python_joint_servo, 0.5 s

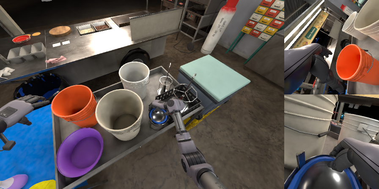R joints 24 5 76 50 -73 -33, 584 -154 145, -8 42 -90, 80 56 19, 2, tips 15 39 124, 21 56 125, 5 55 126, -11 51 122, -29 51 110. L joints 10 73 100 -103 44 150, 544 435 441, 46 19 -87, -79 54 -30, 96, tips 15 12 123, 26 -105 124, 5 -106 125, -16 -106 122, -40 -102 103. Torso joints 725. Base. Head -11 54. Camera 231 -14 893, 57 -11 -81, -19 -98 0
right.servo_j([0.422, 0.088, 1.334, 0.875, -1.279, -0.576])
right.gripper.move(0.002)
right.move_thumb(0.015, 0.039, 0.124)
right.move_index(0.021, 0.056, 0.125)
right.move_middle(0.005, 0.055, 0.126)
right.move_ring(-0.011, 0.051, 0.122)
right.move_little(-0.029, 0.051, 0.110)
left.servo_j([0.180, 1.281, 1.752, -1.796, 0.767, 2.625])
left.gripper.move(0.096)
left.move_thumb(0.015, 0.012, 0.123)
left.move_index(0.026, -0.105, 0.124)
left.move_middle(0.005, -0.106, 0.125)
left.move_ring(-0.016, -0.106, 0.122)
left.move_little(-0.040, -0.102, 0.103)
torso.move(0.725)
base.move(0.000, 0.000, 0.000)
head.move(-0.189, 0.948)

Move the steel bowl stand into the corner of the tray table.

right.servo_j([0.423, 0.089, 1.414, 0.863, -1.335, -0.506])
right.gripper.move(0.000)
right.move_thumb(0.019, 0.067, 0.110)
right.move_index(0.020, 0.037, 0.117)
right.move_middle(0.005, 0.046, 0.120)
right.move_ring(-0.010, 0.044, 0.119)
right.move_little(-0.029, 0.050, 0.110)
left.servo_j([0.183, 1.278, 1.752, -1.798, 0.770, 2.624])
